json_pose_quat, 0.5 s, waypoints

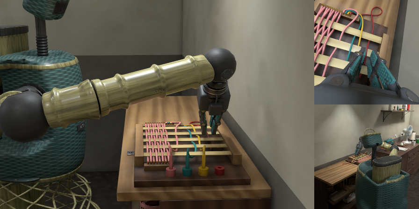R 745 -235 76, -17 49 -86, 94 34 1, 16. Base. Camera 925 -1334 432, -28 92 -26, 96 29 0
{"arm": {"position": [0.745, -0.235, 0.076], "rotation": [0.219, -0.551, -0.790, -0.156], "gripper": 0.016}, "base": [0.000, 0.000, 0.000]}

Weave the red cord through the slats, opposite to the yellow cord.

{"arm": {"position": [0.761, -0.279, 0.061], "rotation": [0.224, -0.550, -0.788, -0.160]}}
